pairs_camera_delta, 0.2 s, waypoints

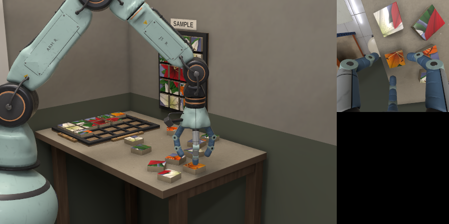R 78 128 1420, 1 97 26, 0 -26 97, 72, tips 0 -44 147, 38 22 147, -38 22 147. Base. Camera 542, -1 -97 -26

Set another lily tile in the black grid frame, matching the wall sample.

position x=+0 y=+12 z=+3 grip=+1 thumb thumb_x=+0 thumb_y=-1 thumb_z=+0 index index_x=+0 index_y=+1 index_z=+0 middle middle_x=+0 middle_y=+0 middle_z=+0
